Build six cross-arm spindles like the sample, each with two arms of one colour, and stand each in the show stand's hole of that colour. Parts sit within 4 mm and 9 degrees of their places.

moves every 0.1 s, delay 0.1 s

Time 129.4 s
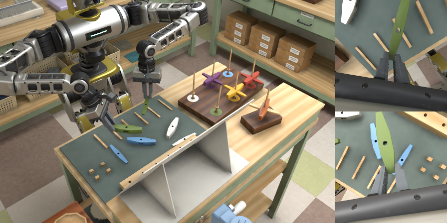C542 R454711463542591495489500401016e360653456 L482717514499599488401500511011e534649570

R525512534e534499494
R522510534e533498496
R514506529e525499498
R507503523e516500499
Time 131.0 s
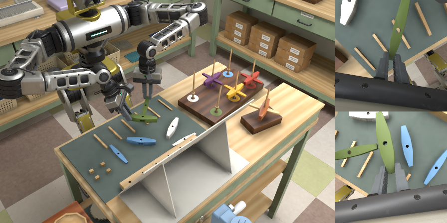C542 R466716483542591496490500401016e380653454 L482716513497599490400498509011e533649569

L499500490
L498500488
L498500484
L498500480
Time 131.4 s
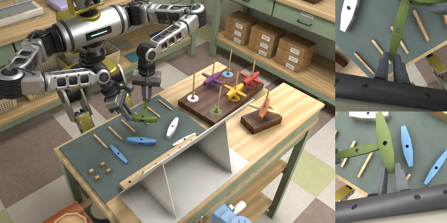C542 R466716483542591496490500401016e380653454 L481716508497599490400498509011e532649566

L498500478
L498500478
L498500479
L498500481
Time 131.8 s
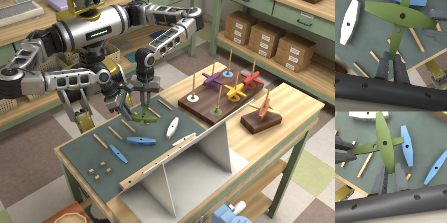C542 R466716483542591496490500401016e380653454 L480716499497599490400498509011e529650559

L499500488
hold
L500500500
hold
R500500500500500500513
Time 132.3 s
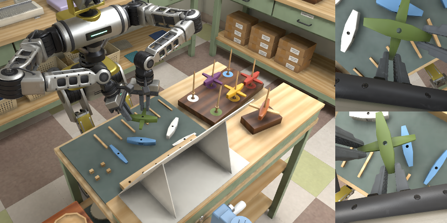C542 R466716483542591496490500401016e380653454 L480716495497599490400498509011e526651556

hold
hold
hold
R498498500
R491490501
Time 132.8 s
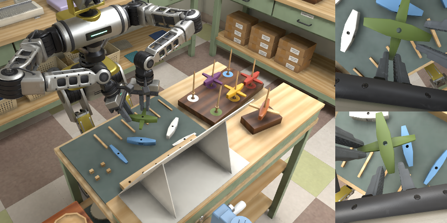C542 R466716483542591496490500401029e380653454 L480716495497599490400498509011e526651556

R484483501500502500500
R481485495501507502500
R482492487502512505500 L502499500
R486500483503515506500 L512495499500496500500
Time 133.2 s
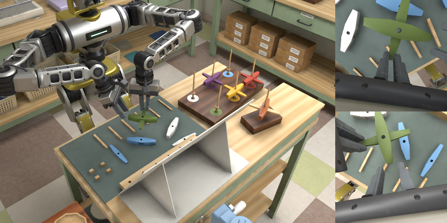C542 R461711482541591494485501401029e374651454 L480716495497599490400498509011e526651556

R490505483504516506500 L524490498500491500500
R492508482504517507500 L536484498499487500500
R492509482503517507500e504498500 L544481498499484499500
R493509483503516506500e504498500 L547479500499483499500
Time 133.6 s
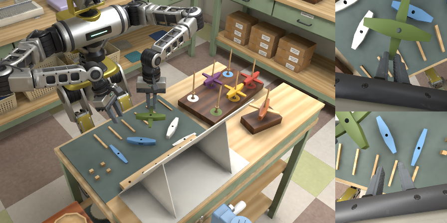C542 R456712474531595491462503407029e372651454 L489712494498599489400498498011e529649560

R494509483503516506500 L547479502500483500500
R493511483503516507500 L547479504500482500500
R494512483503516506500 L547479506499482499500
R494514483503516506500 L546479509499482499500
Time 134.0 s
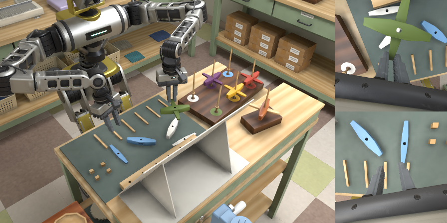C542 R453717467519598490441503419029e374651454 L509704495501599489404498472011e533646569

R494517484503515506500 L545479513500482499500e504489520
R495521489502511504500 L544480517500483499500
R497521494501506502500 L543480520499483499500
R499514498 L542482522499483499500
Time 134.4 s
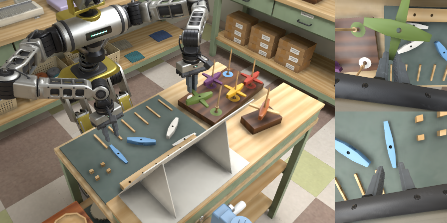C542 R450724461509599491425501434029e376654454 L529695500505599489415499448011e535642578

L539487522500484499500
L530497517500487499500
L520506511500492500500
L509507505500496500500
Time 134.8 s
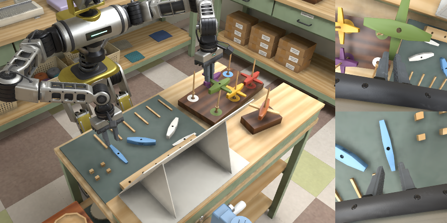C542 R450728460508599491424500435029e377655454 L545689509509599489429499430011e537642587

L503503501
hold
hold
hold
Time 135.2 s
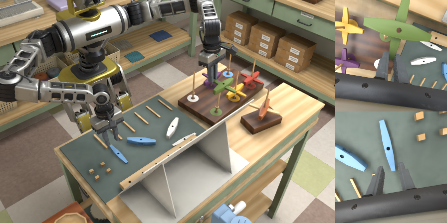C542 R450728460508599491424500435029e377655454 L547691510509599490431499427011e537643588

R500507499 L499500509
R500513499500501501500 L498501517
R500516500 L499502518501500499500
R501516500e505504500 L499504514
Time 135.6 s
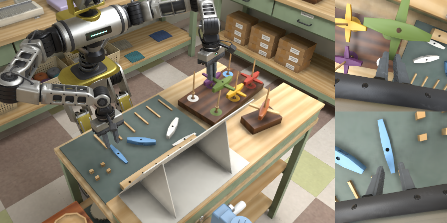C542 R450731460507599491424500435029e377657453 L547692515510599490431499427011e538643591

R500516500 L499507508e501502508
R500513500500500500471 L500510503e501501504
R500508500 L500512500e501501501
L500515500
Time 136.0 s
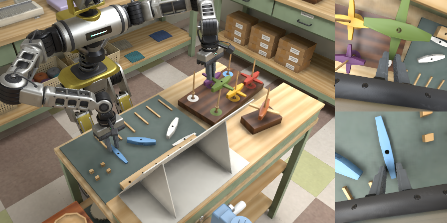C542 R450737460507599491424500435015e379658453 L547695518510599491431500427011e538644595

R499502500500500500500 L502515501
L503517503
L497523503
L491529501
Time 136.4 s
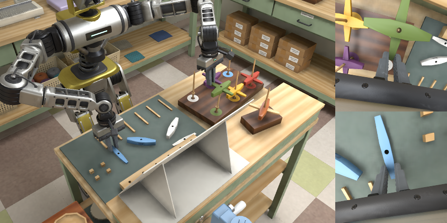C542 R450737460508599491424500435015e379658453 L547702519510599491431500427011e539647595

L492532499
L497532499
L500529500
L501525500
